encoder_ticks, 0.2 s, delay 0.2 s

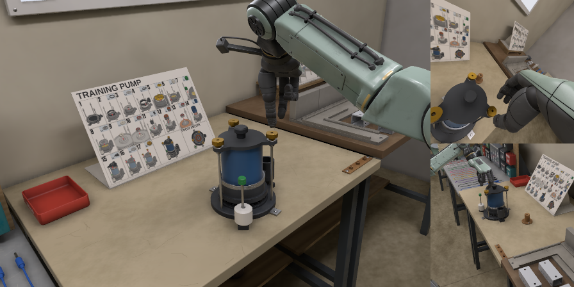R joints -9 22 95 -33 -96 53, 672 -10 244, 1 0 -100, 59 -81 1, 38, tips 17 27 149, 32 84 150, 7 85 150, -13 49 74. Torso joints 820. Base. Camera 100 508 516, 78 -48 -40, -55 -83 -6
1948,2296,3133,1677,952,2652,38,17,27,149,32,84,150,7,85,150,-13,49,74,820,0,0,2048

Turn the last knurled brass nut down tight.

1996,2255,3280,1765,945,2440,61,19,16,149,31,95,150,8,96,150,-13,48,80,820,0,0,2048
